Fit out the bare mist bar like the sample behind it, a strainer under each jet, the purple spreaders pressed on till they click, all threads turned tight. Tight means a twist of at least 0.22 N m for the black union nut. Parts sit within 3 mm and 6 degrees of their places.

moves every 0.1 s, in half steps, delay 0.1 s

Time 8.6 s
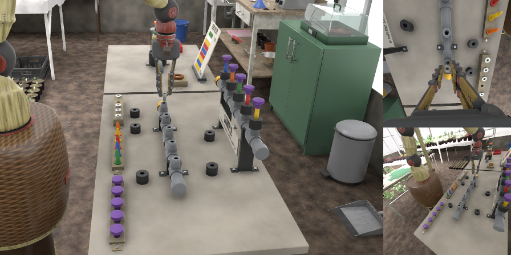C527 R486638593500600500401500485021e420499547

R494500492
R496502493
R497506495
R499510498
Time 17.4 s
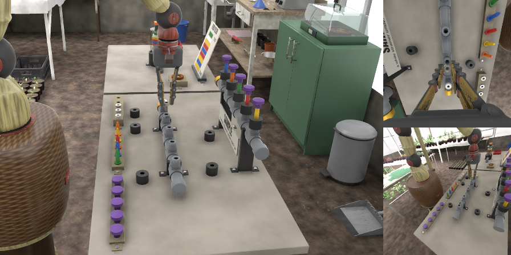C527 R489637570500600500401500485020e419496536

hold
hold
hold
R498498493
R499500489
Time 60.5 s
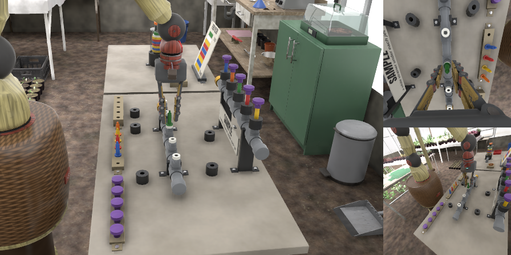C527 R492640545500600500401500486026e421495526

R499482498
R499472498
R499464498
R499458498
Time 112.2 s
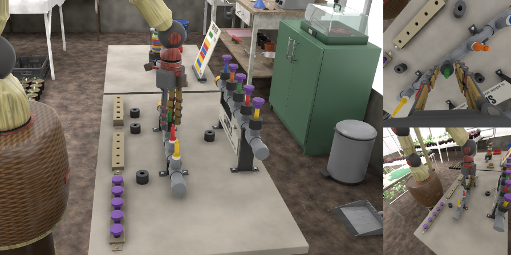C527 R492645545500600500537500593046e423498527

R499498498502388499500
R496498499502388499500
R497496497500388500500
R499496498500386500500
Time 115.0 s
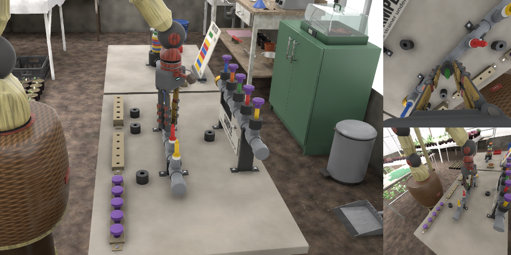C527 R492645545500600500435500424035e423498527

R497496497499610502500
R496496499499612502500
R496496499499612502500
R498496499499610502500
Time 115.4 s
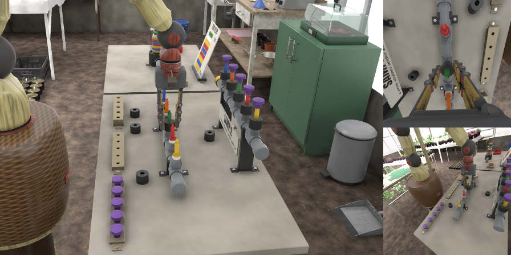C527 R492645545501600500400501496035e423498527

R498496499499610502500
R498496499499612502500
R498496499499612502500
R498496499499610502500
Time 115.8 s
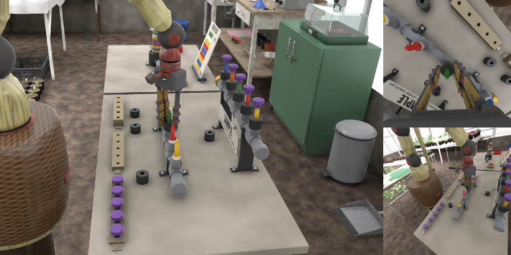C527 R492645545500600500429500571035e423498527

R498496499500610500500
R499496498500612500500
R501496498500612500500
R501496498500610500500
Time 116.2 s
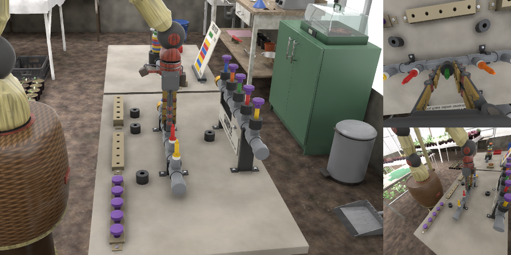C527 R492645545500600500504500600035e424498527

R501496498498610499500
R501496498498612499500
R501496498498612499500
R501496498498610501500
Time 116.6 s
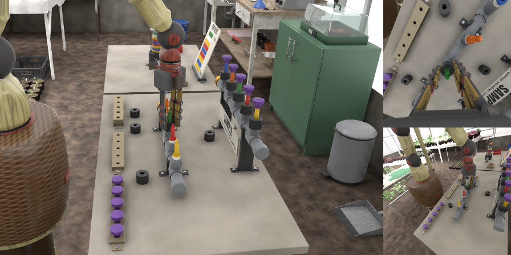C527 R492646545500600500576499565035e424498527

R499496498498610501500
R499496496498610501500
R499496496498612501500
R499496496498612501500
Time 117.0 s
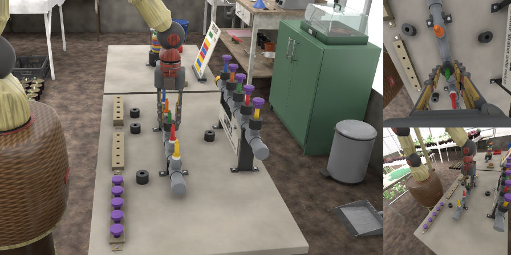C527 R492646545501600500599499489035e424498527

R499496496499610502511
R499496496499610502500
R499496496498604501500
R497496495499566502500
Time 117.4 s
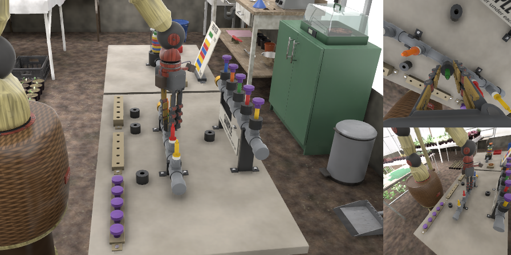C527 R492646545500600500560500420036e424498527

hold
R496498499500504500500
hold
hold
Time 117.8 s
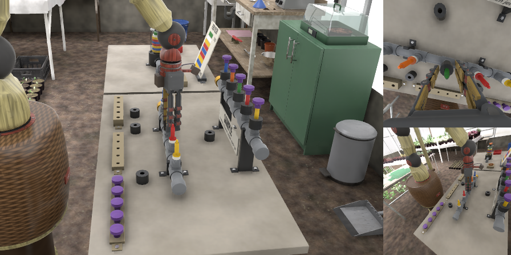C527 R492646545500600500542500409046e424498527

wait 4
R499496498
hold
hold
hold
R499498498500454500500
R499498498500406500500
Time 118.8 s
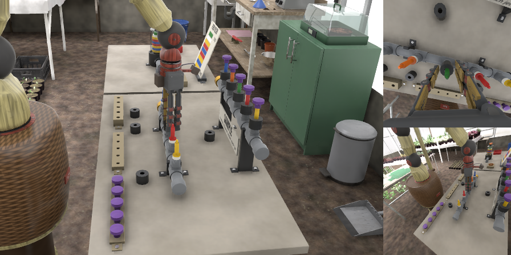C527 R492646545500600500543500410046e424498527

R499496498502388501500
R497496497502388501500
R497496497502388501500
R499496498500388500500
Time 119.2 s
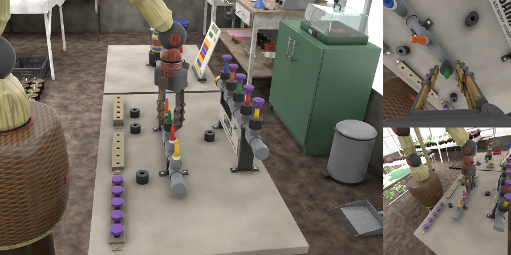C527 R492646544500600500593500463046e424498527

R499496498501388498500
R498498499502388501500
R497498497502388501500
R499498498502388501500
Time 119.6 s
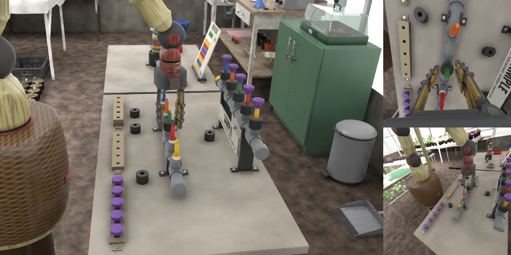C527 R492646545500600500590500544046e424498527

R499496498502388501500
R499496498500388500500
R499496498501388498500
R498496499502388501500
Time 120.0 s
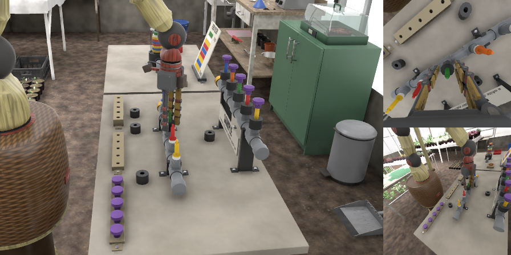C527 R492646544500600500528500596046e424498527

R496496499502388501500
R499498498500388500500
R499498498501388498500
R499498498502388501500
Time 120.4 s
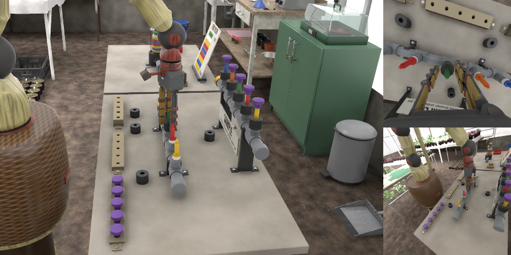C527 R492646544500600500448500585046e424498527

R497496497502388501500
R499496498500388500500
R499496498501388498500
R498498499502388499500
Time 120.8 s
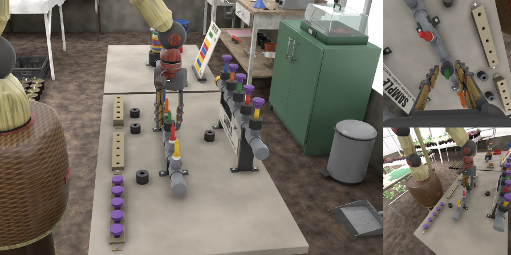C527 R492646544500600500402500518046e424498527

R498496499502388501500
R499496498500388500500
R499496498500386500500
R497498497502388501482
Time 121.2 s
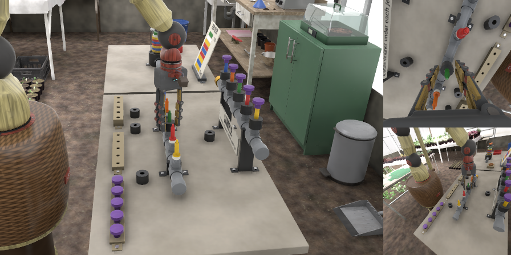C527 R492645544500600500420500440046e424498527

R498498499502398501500
R499496498502412499500
R499496498501446498500
R499496498500480500500
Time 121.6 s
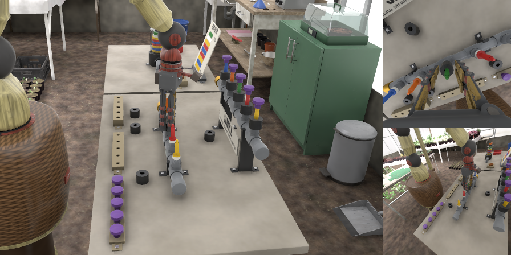C527 R492646544500600500483500401045e424499527

hold
hold
hold
hold
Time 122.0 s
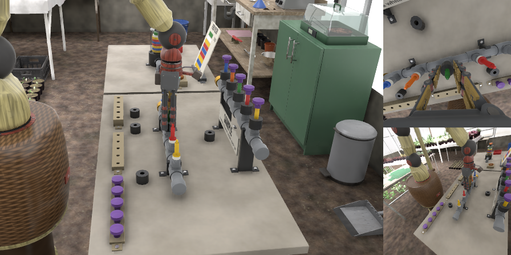C527 R492646545500600500493500400035e424499527

R497496497500546500490
R497498497498592499500
R497498497498610499500
R497498497498612499500
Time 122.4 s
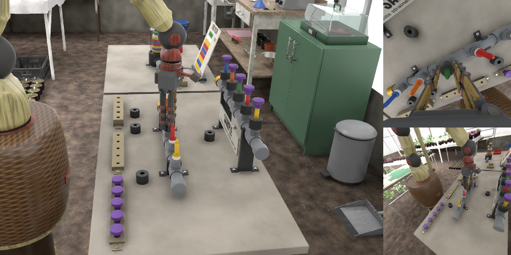C527 R492646545500600500461500408035e424498527

R497498497500612500500
R497498497500610500500
R497496497499610502500
R499496498499612502500
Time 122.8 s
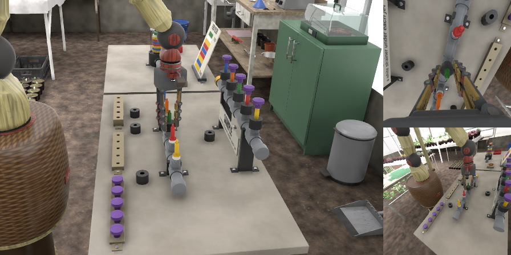C527 R492646545500600500406500466035e423498527

R499496498498612501500
R499496498498610501500
R499496498500610500500
R499496498500612500500
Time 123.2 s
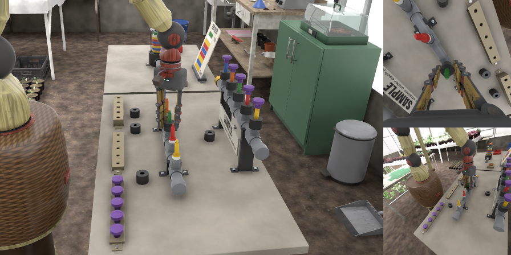C527 R492646545500600500411500546035e424499527

R499496498500612500500
R499496498500612500500
R499496496498610499500
R499496496498610499500
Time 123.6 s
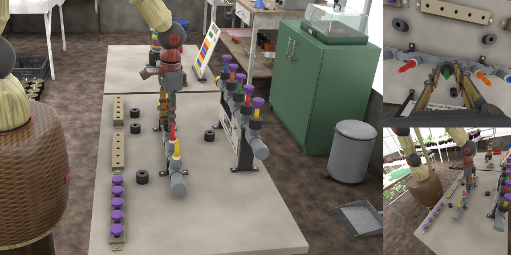C527 R492646545500600500474500597035e424498527

R499496496498612499500
R499496496498612499500
R499496496498610501500
R499496496498610501500
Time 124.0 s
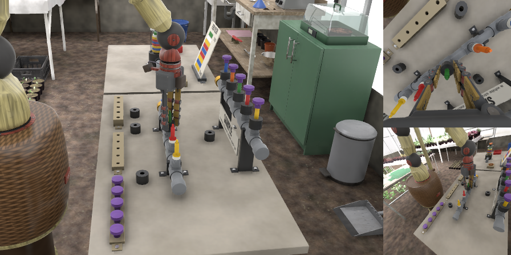C527 R492646545500600501553499585035e424498526

R499496496498612501500
R499496496498612501500
R499496496498610501500
R499496496498610501500
